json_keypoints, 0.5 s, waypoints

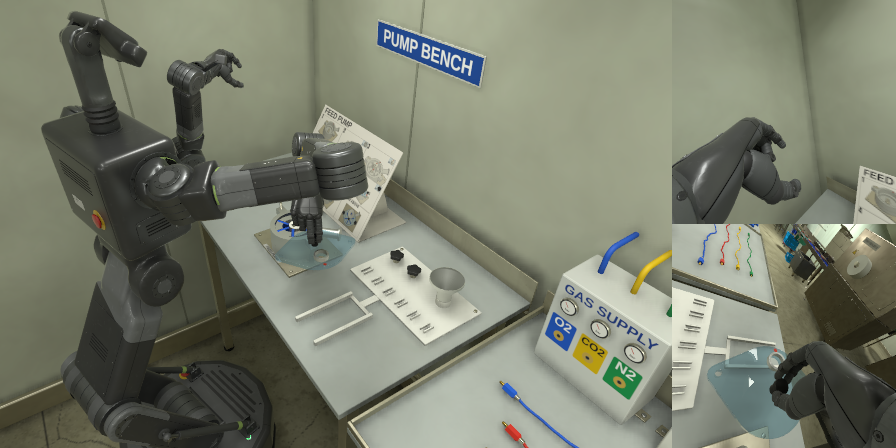R 300 -314 171, -1 -2 -100, -74 -67 3, 16, tips 15 31 124, 24 60 125, 6 63 125, -10 43 56, -22 42 51. L 469 159 429, 77 0 -64, -49 -64 -59, 34, tips 15 -13 124, 15 -81 126, 6 -43 74, -10 -41 66, -21 -39 60. Base. Camera -375 -1004 910, 60 55 -59, 68 -74 0
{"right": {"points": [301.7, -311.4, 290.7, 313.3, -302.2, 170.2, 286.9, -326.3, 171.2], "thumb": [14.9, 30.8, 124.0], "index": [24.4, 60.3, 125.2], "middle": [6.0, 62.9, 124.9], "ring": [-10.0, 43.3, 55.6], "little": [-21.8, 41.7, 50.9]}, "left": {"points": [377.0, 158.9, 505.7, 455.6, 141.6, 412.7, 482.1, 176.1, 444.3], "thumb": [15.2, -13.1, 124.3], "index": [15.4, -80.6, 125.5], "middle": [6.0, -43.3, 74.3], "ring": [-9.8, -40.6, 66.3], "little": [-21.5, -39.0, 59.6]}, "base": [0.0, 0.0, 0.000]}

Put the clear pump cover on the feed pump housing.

{"right": {"points": [323.6, -253.2, 291.4, 326.6, -246.8, 171.2, 322.2, -267.6, 171.8], "thumb": [18.1, 59.9, 112.3], "index": [21.4, 45.5, 120.1], "middle": [5.3, 49.2, 118.9], "ring": [-10.4, 42.8, 55.6], "little": [-21.3, 41.3, 51.7]}, "left": {"points": [376.8, 159.1, 505.8, 455.4, 141.8, 412.9, 481.8, 176.0, 444.2], "thumb": [15.3, -13.2, 124.3], "middle": [5.8, -43.4, 74.2], "ring": [-9.9, -40.6, 65.8], "little": [-21.1, -39.5, 59.2]}, "base": [-0.1, -0.2, 0.000]}
